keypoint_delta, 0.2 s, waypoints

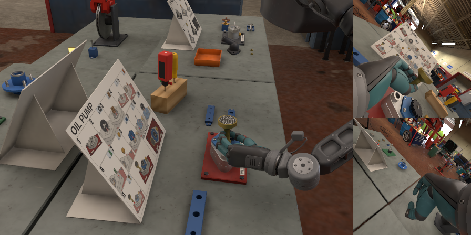R -89 267 1565, -1 100 0, -98 -1 -20, 13, tips 17 27 107, 17 67 108, 6 43 74, -10 41 66. L 146 522 770, -31 9 95, 95 0 31, 10, tips 16 -33 124, 24 -59 125, 7 -58 125, -10 -44 56. Base. Camera 655, 0 52 86, 100 -1 0

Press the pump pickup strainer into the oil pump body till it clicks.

R500500500499500499499500499 L502514501488498497507498503t501482494i499508497m499509496r500501500 B500499500
